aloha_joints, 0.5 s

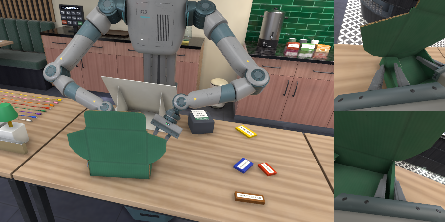R joints 35 38 -82 104 -14 -67 81, 616 -189 30, 79 -3 -61, 7 -99 14, 18. L joints 51 38 -90 110 20 -49 87, 589 54 89, 52 -42 -74, -18 -90 39, 34. Torso joints 894. Base. Camera 1335 182 724, -87 -7 -48, -11 99 4
[0.893, 0.655, -1.567, 1.924, 0.348, -0.848, 1.524, 0.27, 0.609, 0.656, -1.436, 1.814, -0.247, -1.167, 1.409, 0.14, 0.894, 0.000, 0.000, 0.000]

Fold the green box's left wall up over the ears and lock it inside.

[0.801, 0.434, -1.600, 1.847, 0.008, -1.358, 1.652, 0.27, 0.595, 0.649, -1.441, 1.803, -0.303, -1.166, 1.425, 0.12, 0.893, 0.000, 0.000, 0.000]
